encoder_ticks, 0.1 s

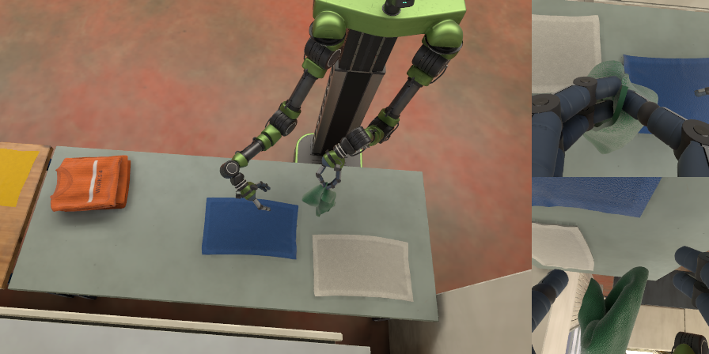R joints 40 28 68 65 -89 149, 577 -406 978, 0 73 -69, -98 -16 -16, 89, tips 0 -54 145, 12 52 147, -12 52 146. L joints -39 27 113 18 -82 116, 576 -164 1191, 65 -13 -74, -10 -99 9, 0, tips 0 7 142, 12 -8 144, -12 -10 145. Torso joints 693. Base. Camera 1185 -385 2599, -40 -2 -91, -8 100 2
2502,2370,2820,2784,1032,3739,89,0,-54,145,12,52,147,-12,52,146,1607,2350,3332,2250,1114,3370,0,0,7,142,12,-8,144,-12,-10,145,693,0,0,2048

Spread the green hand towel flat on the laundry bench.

2529,2418,2724,2799,1028,3713,90,0,-54,145,12,53,147,-12,53,146,1568,2385,3263,2238,1154,3371,0,0,-10,132,12,5,138,-12,6,138,693,0,0,2048
